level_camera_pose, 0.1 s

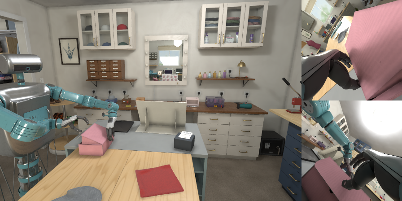R -466 433 1102, 68 68 29, 62 -74 26, 54, tips 15 13 124, 21 82 125, 4 82 125. L -280 524 1128, 14 99 -2, 5 1 100, 57, tips 15 -11 124, 21 -83 125, 4 -83 125. Base. Camera 585, 0 22 97, 100 1 0
R384608525568568529562426526054t500500500i500500500m500500500 L430631532514599498505501600057t500500500i500500500m500500500 B500500500

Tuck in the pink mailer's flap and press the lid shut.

R379610521566563541554422533056t500498500 L430631532514599498505501600061t500502500i500497500m500499500
